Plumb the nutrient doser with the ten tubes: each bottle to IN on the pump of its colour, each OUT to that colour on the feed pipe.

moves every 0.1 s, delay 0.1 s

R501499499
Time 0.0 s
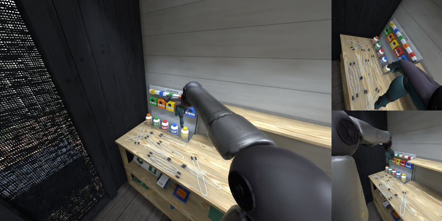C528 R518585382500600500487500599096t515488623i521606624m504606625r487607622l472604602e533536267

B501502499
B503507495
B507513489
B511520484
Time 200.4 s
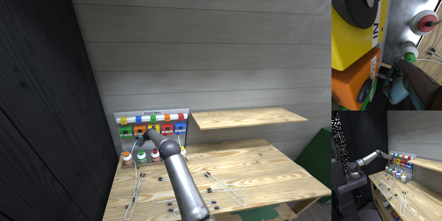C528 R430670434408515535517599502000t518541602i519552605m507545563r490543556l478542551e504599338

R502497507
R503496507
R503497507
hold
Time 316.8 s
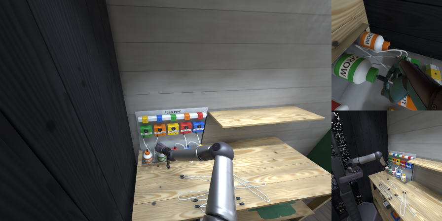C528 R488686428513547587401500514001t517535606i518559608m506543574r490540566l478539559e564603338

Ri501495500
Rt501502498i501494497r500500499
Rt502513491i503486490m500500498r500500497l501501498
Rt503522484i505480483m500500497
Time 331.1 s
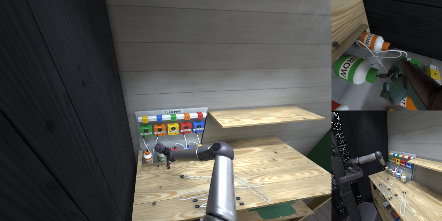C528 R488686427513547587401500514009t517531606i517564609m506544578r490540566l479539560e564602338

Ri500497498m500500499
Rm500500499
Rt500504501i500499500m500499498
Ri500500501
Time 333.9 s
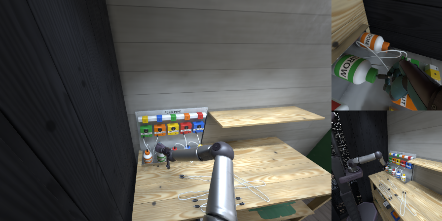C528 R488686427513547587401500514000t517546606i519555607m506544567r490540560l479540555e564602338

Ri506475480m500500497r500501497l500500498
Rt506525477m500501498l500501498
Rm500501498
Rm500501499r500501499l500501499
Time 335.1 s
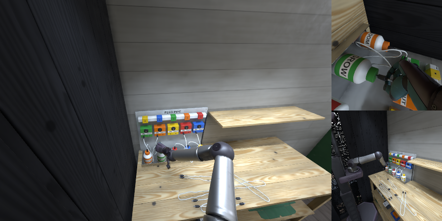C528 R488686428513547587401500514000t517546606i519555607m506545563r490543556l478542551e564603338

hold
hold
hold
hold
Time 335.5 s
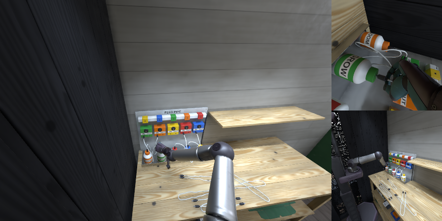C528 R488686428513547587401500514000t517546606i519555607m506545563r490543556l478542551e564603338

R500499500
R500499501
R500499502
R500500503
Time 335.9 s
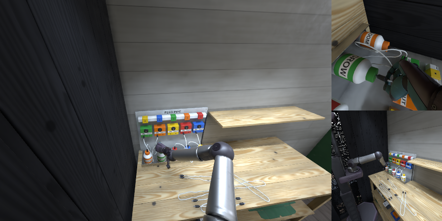C528 R488686428513547587401500514000t517546606i519555607m506545563r490543556l478542551e564603338

R499500503
R499500503
hold
hold
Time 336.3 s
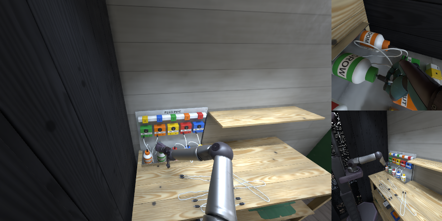C528 R488686429513547587401500514000t517546606i519555607m506545563r490543556l478542551e563603338

hold
hold
Rt504516488i504483488m500500503r500499502l500499501
Rt500494497i500501497m500499506r500499503l501499503
Rt499480501i498515500m500497509r500498508l501497506
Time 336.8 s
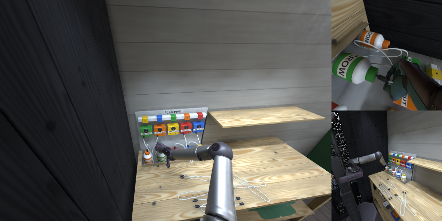C528 R488686429513547587401500514000t517546606i519555607m506545564r490542557l478541551e563603338

Rt499477502i498517501m500499505r500499505l501498507
Rt500481503m500500504
Rt500490501m500502507r500500502
Rt500497499m500501508r500500502l500500502
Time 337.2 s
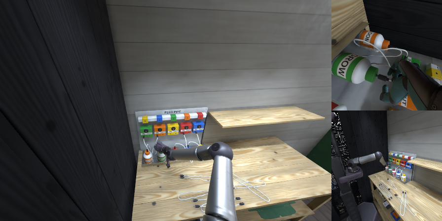C528 R488686430513547587401500514018t517524607i517571607m506543571r490541563l479539558e563603339

Rm500501507
R500501497r500500502
R500502495m500501501
R500503493m499500499
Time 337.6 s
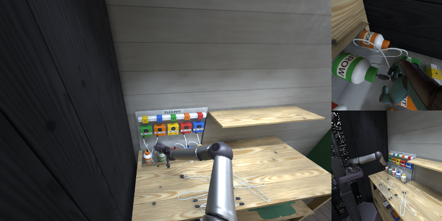C528 R488686429513547587401500514021t516522606i517572607m506544578r490541565l478539560e563603339

R501504493
R501503494m500499498
Rm500500499
Rm500500499
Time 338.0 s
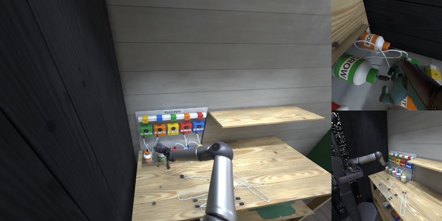C528 R488686428513547587401500514021t516522606i517572608m506544576r490541566l478539560e563603339

Rm500500499
Rm500499499
hold
hold
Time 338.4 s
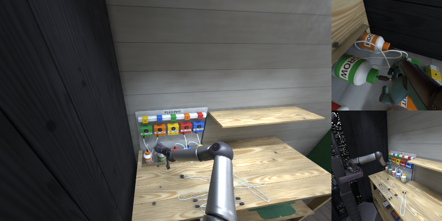C528 R488686427513547587401500514021t516522606i517572608m506544574r490541566l478539560e563603338

hold
hold
R501501500
R501501501m501500501
R502501502
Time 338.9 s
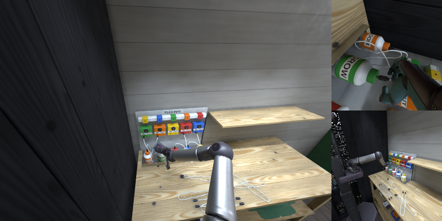C528 R488686427513547587401500514021t516522606i517572608m506543574r490541566l478539560e563603339

R502502503
hold
hold
hold
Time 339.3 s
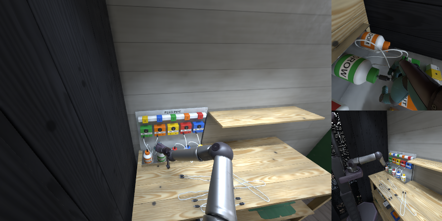C528 R488686428513547587401500514021t516522606i517572608m507544574r490541566l478539560e563603339

Rm499500502
R500501499
hold
hold
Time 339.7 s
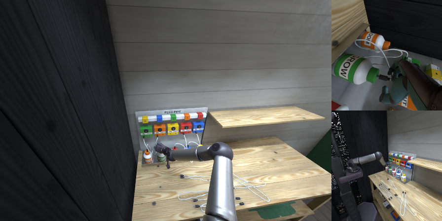C528 R488686429513547587401500514021t516522606i517572608m506543574r490541566l478539560e563604339

hold
R502501500
R502501502
R503502503
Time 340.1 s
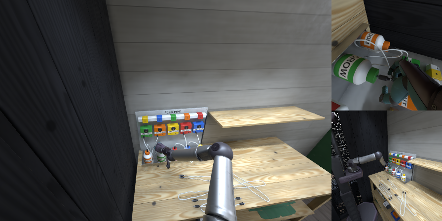C528 R488686429513547587401500514021t516522606i517572608m506544575r490541566l478539560e563603339

R502503503
R502504501
R501504500
R501503500
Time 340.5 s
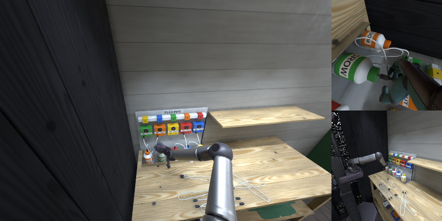C528 R488687430513547587401500514020t516522606i517572608m506543575r490541566l478539560e563604339

Rm501500500
hold
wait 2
R500502499
R500503499
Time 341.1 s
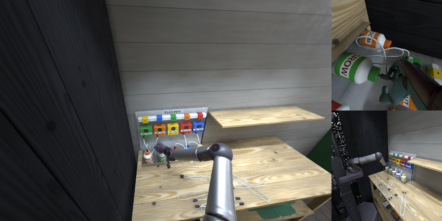C528 R488687430513547587401500514020t516522606i517572608m507543574r490541566l478539560e563605339

R501505498
R501505498m499500501
hold
hold
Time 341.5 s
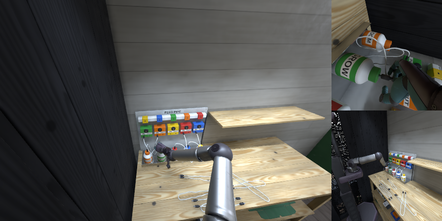C528 R488688430513547587401500514020t516522606i517572608m507543574r490541566l478539560e563605339

Rm500500502
hold
hold
hold
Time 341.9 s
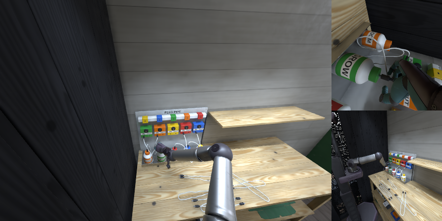C528 R488688430513547587401500514020t516522606i517572608m506543573r490541566l478539560e563605339

Rm500501503
hold
hold
Rm501500503
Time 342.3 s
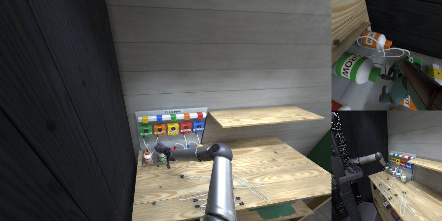C528 R488688430513547587401500514020t516522606i517572608m506543574r490541566l478539560e563605339

hold
hold
hold
R500502499
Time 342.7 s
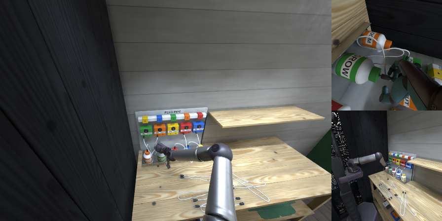C528 R488688430513547587401500514020t516522606i517572608m507543575r490541566l478539560e563605339

R500501499m500500501
R500498498
R501497497t501505500i500495500
R501497497m499500499
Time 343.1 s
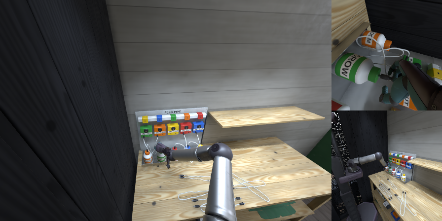C528 R488688430513547587401500514020t516522606i517572608m507543575r490541566l478539560e563605339

hold
R501499498i500496500
Rt500501500
Rt500502500i500498500
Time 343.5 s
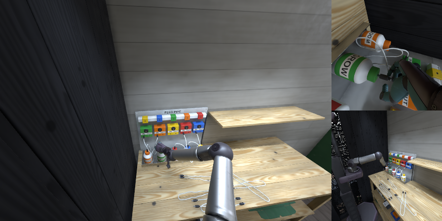C528 R488687429513547587401500514013t517527606i517567608m506543574r490541566l478539560e563604339

Rt500500499i501498499l501500499
Rt500506498i501492497m500501499r500500498l501500498
Rt500501499i500497499m500501500r500499500l501500499
Rt501506498i501494498m501500498r500500498l500501498
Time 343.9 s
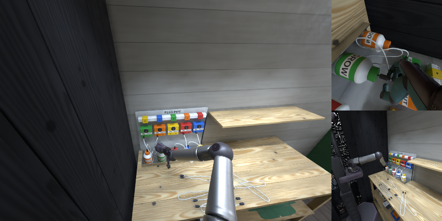C528 R489687429513547587401500514009t517529606i518563607m506543573r490541565l479539559e563604339

Rt500498502i499504502m500500502r500500502l500500501
R500499499m500500503r500500501
R500498499t500497502
R500497499
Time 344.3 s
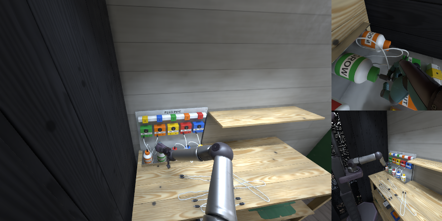C528 R489687429513547587401500514007t518531606i518563607m506543573r490540566l479539559e563604338

R500496499
R500496498m500500501
hold
hold
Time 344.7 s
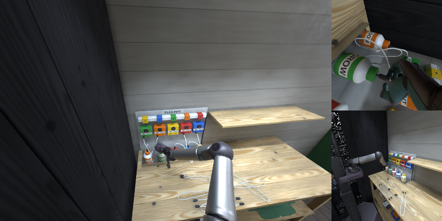C528 R488686429513547587401500514009t518529607i518564608m506543575r490540566l479539560e563603338

hold
R500500499494500501500m500501500
R500500499489500502500
R500500499485500502500
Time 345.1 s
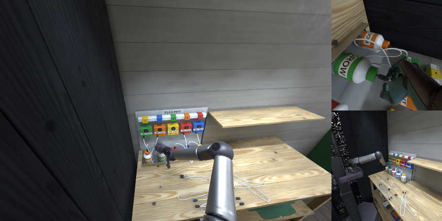C528 R488686429513548587401500514009t518529607i517564608m506543575r490540566l479539560e563602338

R500500498483500502500
R500500498482500503500
R500499498483500503500
R501499498488500502500
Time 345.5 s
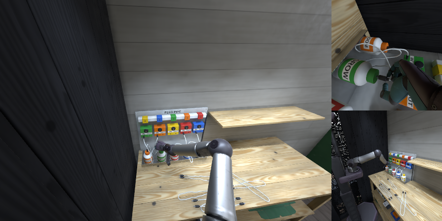C528 R488687428511564576401500514010t518529607i517565608m506544575r490540566l479539560e560597338

Rm500499500
hold
R500500499499500500500
hold
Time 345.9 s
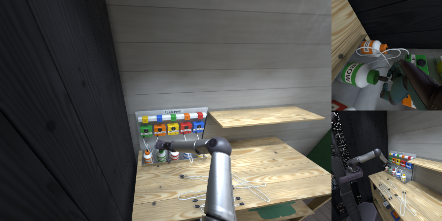C528 R488687427510572569401500514010t518529607i517565608m506543575r490540566l479539560e558594337

hold
hold
R501499498494500501500m500501500
R501499498487500502500
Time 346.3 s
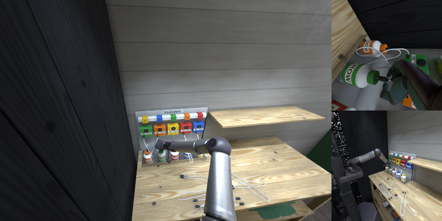C528 R488687427510572568401500514009t518529607i517565608m506543574r490540566l479539560e558594338

R501498498482500503500
R500498498481500503500
R501498498486500502500
hold
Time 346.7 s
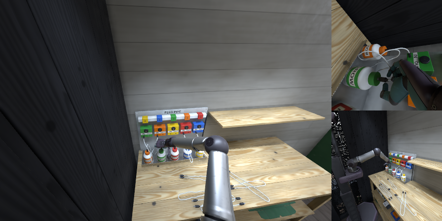C528 R488687427508584553401500514010t518529607i517565608m506544574r490540566l479539560e555592338

hold
hold
hold
Rt500505500i501495500
R500499500
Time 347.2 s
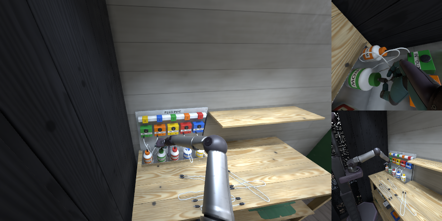C528 R488687426507587550401500514010t518529607i517565608m506544574r490540566l479539560e554592338

Ri501495500
Rt500498500i501495500
Ri500495500
Ri500495500
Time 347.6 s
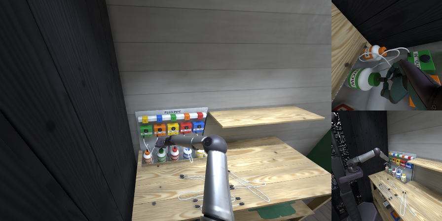C528 R488687426507586550401500514004t518533607i519559608m506544574r490540566l479539560e553592338

hold
Rt501512495i502490494m500500499r500500499l500500499
Rt502521489i504483487m500500497r500500497l501500497
R501500499t503525485i505479483m500500497
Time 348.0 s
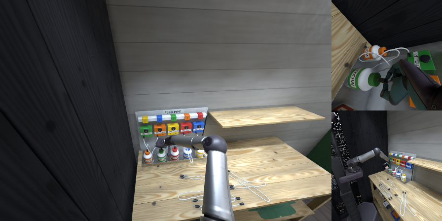C528 R488687426507586550401500514003t518531606i519555608m506544573r490540566l479539560e553592338

Rt503526483i505478482m500500497r500500497
Rt503526482i505477482m500500497r500500497l501500497
Rt503527481i506476481m500500497
Rt504527480i506475480m500500497r500500497
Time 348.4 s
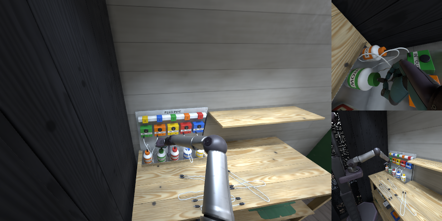C528 R488687427507586550401500514002t518533608i519555608m506544570r490540562l479539556e553592338

Rt504528479m500500497r500501497l500501498
Rt504529478i506474478m500500497
hold
Rt504530477i507472477m500500497r500501498l500501499
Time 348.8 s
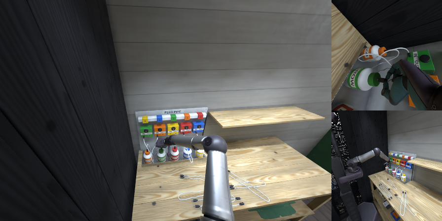C528 R488687427507586550401500514001t517534608i518556609m506544566r490541559l479540553e553592338

hold
Rt505530475i507471475m500501498l500501499
hold
Rt505531475r499501499l500501499
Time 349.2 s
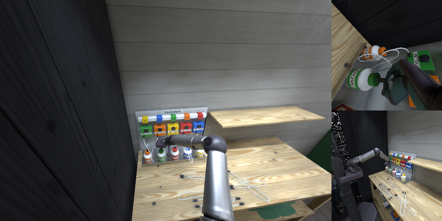C528 R488687427507587550401500514001t517534608i518556609m506545563r490541557l479541552e553592338

hold
hold
R501503499
R500504498
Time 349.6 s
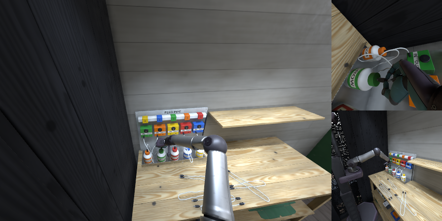C528 R488687427507587550401500514001t517534608i518556609m506545563r490542556l478542551e553592338

R500507498
R500508498
R501508499
R501507499
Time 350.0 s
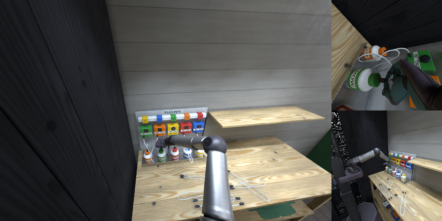C528 R488687427507586550401500514001t516535608i518556609m506545563r490542556l478542551e553592339

hold
hold
R501507498
R501509498
R502512497
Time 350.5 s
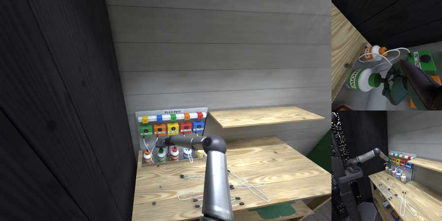C528 R488688427507586550401500514001t515535608i518556609m506545563r490542556l478542551e553593339

R502513497
hold
Rt509521483i507474479r500501499
R503510494i506475480
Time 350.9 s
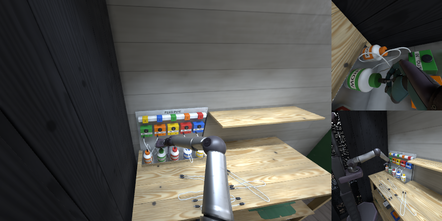C528 R488689427507586550401500514000t513544603i519552606m506545563r490542556l478542551e553594339

hold
Rt509521482
Rt509522482i506475479
R503509495
R502508496
R501508498i506474479
R501508499
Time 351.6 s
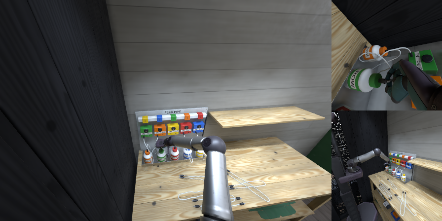C528 R487689427507586550401500514000t512544604i520551606m506545562r490543556l478542551e553594339

R502507500t510522482i506475478
Rt511520485i505480483
Rt511520485
hold
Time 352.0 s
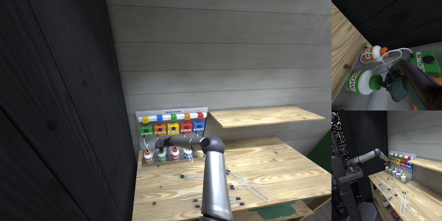C528 R486690427507587550401500514000t511549602i521543603m507545562r490543556l478542551e552595340

hold
R506503500i505482484
R506502500t509511491i503490491m500500502r500499502l500499501
Rt506495501i499507501m500499507r500498506l501497503
R506501499t505481504i497520504m500500508r500499506l501498507
R506499498t503478505i496522505m500499511r500498508
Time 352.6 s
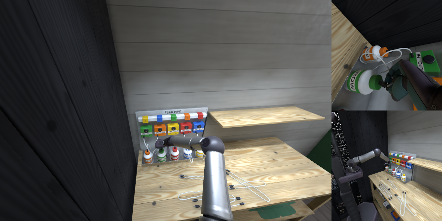C528 R487690427507587549401500514000t511549602i521545603m507545564r490542558l478541552e552595340

R505498497t505477506i497519505m499500509r500499505l500500504
R503499497t508481504i498511502m499500508l500500502
R502501497t510488502m499500505
Rt504499500r500500501l500500501
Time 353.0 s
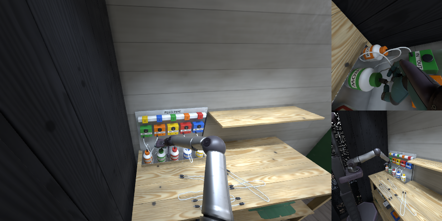C528 R488689427507587550401500514015t515525607i517566608m506544574r490540565l478539558e553594339

Rt499506499m500499502
Rt497508499i500499500
Ri501498500m501499500
Ri500497500
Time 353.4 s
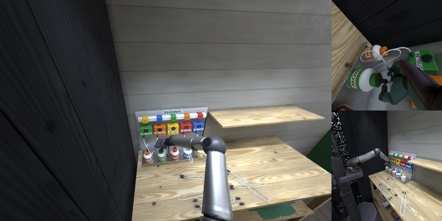C528 R488689427507587550401500514015t518526607i517568608m506544577r490540566l478539559e553594339

Rt499502499m500499499
hold
R501503499m500499499
R501506498m500500499
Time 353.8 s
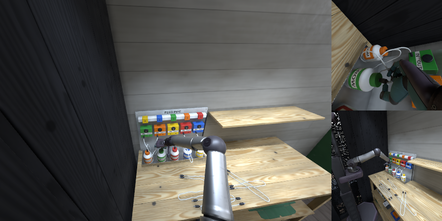C528 R488689427507587550401500514012t517527606i517566608m506543576r490540566l478539559e553594339

R502507498t500499500i501495500m500500499
hold
Ri501495500
R501503498i500495499
